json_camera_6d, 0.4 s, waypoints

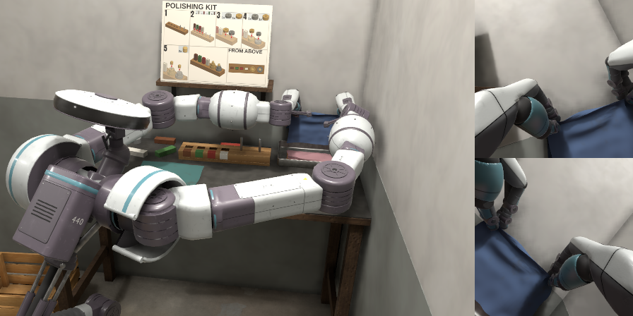R 434 -177 1821, 22 34 92, -5 -93 35, 0, tips 22 54 154, 31 70 156, 6 59 154. L 247 -194 1843, 31 35 88, -2 93 -36, 0, tips 19 -46 154, 30 -63 155, 6 -66 153. Base. Camera 1582, 3 -90 -43
{"right": {"position": [0.434, -0.177, 1.821], "rotation": [-0.975, 0.120, 0.189, -0.047, -0.934, 0.353], "gripper": 0.000, "thumb": [0.022, 0.054, 0.154], "index": [0.031, 0.070, 0.156], "middle": [0.006, 0.059, 0.154]}, "left": {"position": [0.247, -0.194, 1.843], "rotation": [0.949, -0.096, -0.300, -0.021, 0.932, -0.363], "gripper": 0.000, "thumb": [0.019, -0.046, 0.154], "index": [0.030, -0.063, 0.155], "middle": [0.006, -0.066, 0.153]}, "base": [0.000, 0.000, 0.000]}

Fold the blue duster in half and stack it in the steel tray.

{"right": {"position": [0.433, -0.168, 1.824], "rotation": [-0.974, 0.125, 0.190, -0.048, -0.929, 0.366], "gripper": 0.001, "thumb": [0.022, 0.066, 0.150], "index": [0.030, 0.058, 0.152], "middle": [0.006, 0.056, 0.153]}, "left": {"position": [0.247, -0.186, 1.847], "rotation": [0.950, -0.097, -0.297, -0.024, 0.926, -0.377], "gripper": 0.000, "thumb": [0.024, -0.071, 0.145], "index": [0.028, -0.047, 0.148], "middle": [0.007, -0.063, 0.151]}, "base": [0.000, 0.000, 0.000]}
